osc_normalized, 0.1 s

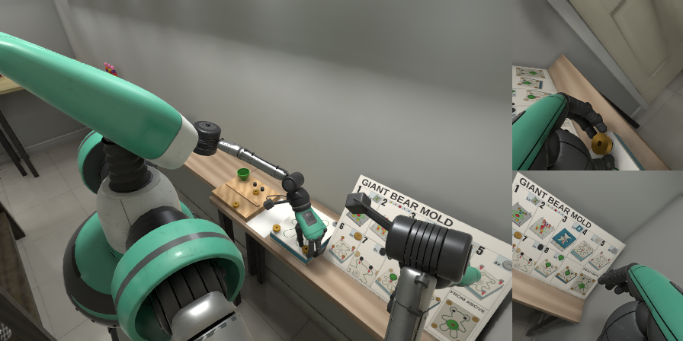R 338 -400 369, 0 0 -100, 100 0 0, 96, tips 15 -12 123, 21 106 124, 4 106 125, -13 107 122, -28 104 102. L 416 -76 66, 1 1 -100, 6 100 1, 28, tips 17 -26 124, 24 -68 125, 6 -70 126, -10 -42 56, -22 -42 51. Base. Camera -12 -479 810, 42 68 -60, 83 -55 -3

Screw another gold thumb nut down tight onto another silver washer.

[0.000, 0.000, 0.000, 0.000, 0.000, 0.000, -1.00, 0.000, 0.000, 0.000, 0.000, 0.000, 0.000, 0.000, 0.000, 0.000, 0.000, 0.000, 0.000, 0.000, 0.000, 0.000, -0.007, 0.002, 0.004, 0.006, 0.015, 0.233, 0.39, 0.000, 0.000, 0.000, 0.000, 0.000, 0.000, 0.000, 0.000, 0.000, -0.006, -0.005, 0.020, 0.000, 0.007, 0.007, 0.000, 0.000, 0.000]
